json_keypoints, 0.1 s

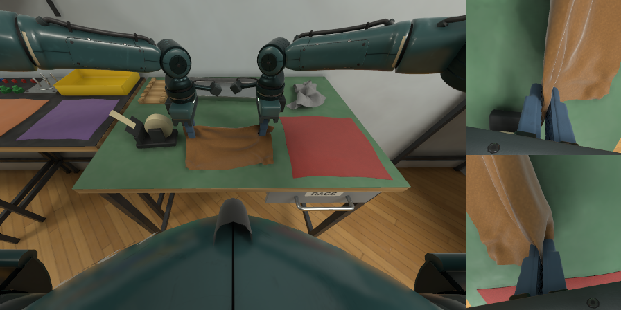R 498 -91 880, -1 0 -100, 100 0 -1, 3. L 486 125 881, 1 0 -100, -100 1 -1, 7. Base. Head 0 50. Camera 107 0 1227, 64 0 -77, 0 -100 0
{"right": {"points": [498.9, -90.5, 999.6, 486.6, -91.1, 879.7, 509.2, -91.1, 879.5]}, "left": {"points": [484.6, 125.2, 1001.2, 472.5, 125.0, 881.0, 499.1, 124.8, 881.3]}, "base": [0.0, 0.0, 0.000], "head": [0.001, 0.872]}

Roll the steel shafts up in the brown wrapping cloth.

{"right": {"points": [499.0, -90.4, 997.6, 487.9, -91.1, 877.7, 507.9, -91.1, 877.5]}, "left": {"points": [484.6, 125.1, 999.2, 472.6, 125.0, 879.0, 499.0, 124.8, 879.3]}, "head": [0.003, 0.872]}
